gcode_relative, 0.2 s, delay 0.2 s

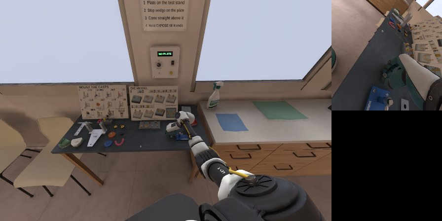R 516 -299 15, 0 0 -100, 52 86 0, 10, tips 15 33 124, 24 58 126, 6 57 125, -10 40 66, -21 40 60. Base. Head -26 41. Camera 68 -41 729, 68 -32 -66, -43 -90 0

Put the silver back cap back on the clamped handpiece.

G91 G1 X0.0 Y0.0 Z0.0 A0.0 B0.0 C0.0 S0.0
M100 (thumb) 0.8 4.7 -1.5
M100 (index) 0.0 -1.9 -0.5
M100 (middle) 0.0 -1.0 -0.7
M100 (ring) 0.0 0.0 -2.9
M100 (little) -0.3 0.0 -3.2
